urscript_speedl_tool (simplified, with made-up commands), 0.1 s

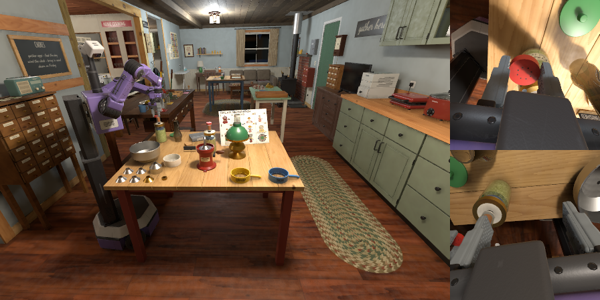R -523 400 1647, 0 100 1, 6 1 -100, 94. L -640 513 1851, 1 100 1, 100 -1 -2, 39. Base. Camera 730, -1 43 90, 100 2 0

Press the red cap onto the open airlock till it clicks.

right: speedl(in_tool([0.099, 0.171, 0.073, 0.00, 0.00, 0.00]), a=5)
right: rq_move(0)
left: speedl(in_tool([-0.140, 0.084, -0.161, 0.00, -0.03, -0.05]), a=5)
left: rq_move(172)
set_base([0.000, 0.000, 0.00])
